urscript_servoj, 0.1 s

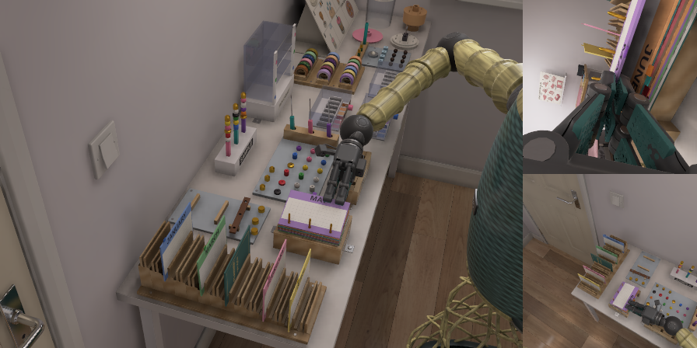R joints 50 70 109 135 -45 -22 20, 502 -62 101, 9 97 -21, -3 -21 -98, 2. Torso joints 561. Base. Camera 425 1062 1091, 17 -75 -64, -97 -23 1
servoj([0.8703, 1.2214, 1.8985, 2.3555, -0.7850, -0.3894, 0.3412])
rq_move(250)
set_torso([0.561])
set_base([0.000, 0.000, 0.0000])

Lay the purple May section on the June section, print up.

servoj([0.8710, 1.2200, 1.8972, 2.3550, -0.7861, -0.3887, 0.3420])
rq_move(216)
set_base([0.000, 0.000, -0.0002])
